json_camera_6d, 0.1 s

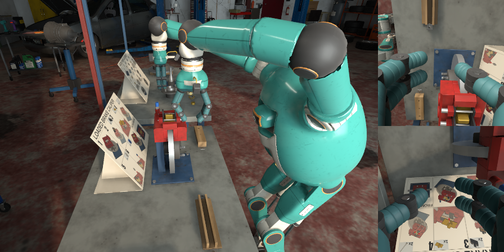R -119 -184 1020, 1 89 46, 10 46 -88, 29, tips 0 -23 145, 12 23 146, -12 23 146. L 9 -29 708, 0 87 49, -100 5 -8, 30, tips 0 24 145, 12 -23 147, -12 -23 147. Base. Camera 686, -1 -87 -49
{"right": {"position": [-0.119, -0.184, 1.020], "rotation": [0.995, -0.058, 0.082, 0.100, 0.458, -0.883], "gripper": 0.029, "thumb": [0.000, -0.023, 0.145], "index": [0.012, 0.023, 0.146], "middle": [-0.012, 0.023, 0.146]}, "left": {"position": [0.009, -0.029, 0.708], "rotation": [0.097, 0.492, -0.865, -0.995, 0.049, -0.084], "gripper": 0.030, "thumb": [0.000, 0.024, 0.145], "index": [0.012, -0.023, 0.147], "middle": [-0.012, -0.023, 0.147]}, "base": [0.000, 0.000, 0.000]}

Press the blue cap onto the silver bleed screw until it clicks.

{"right": {"position": [-0.112, -0.203, 1.058], "rotation": [0.995, -0.054, 0.084, 0.099, 0.480, -0.872], "gripper": 0.030, "thumb": [0.000, -0.023, 0.145], "index": [0.012, 0.023, 0.146], "middle": [-0.012, 0.023, 0.146]}, "left": {"position": [0.009, -0.029, 0.707], "rotation": [0.098, 0.492, -0.865, -0.995, 0.049, -0.085], "gripper": 0.030, "thumb": [0.000, 0.024, 0.145], "index": [0.012, -0.023, 0.147], "middle": [-0.012, -0.023, 0.147]}, "base": [0.000, 0.000, 0.000]}
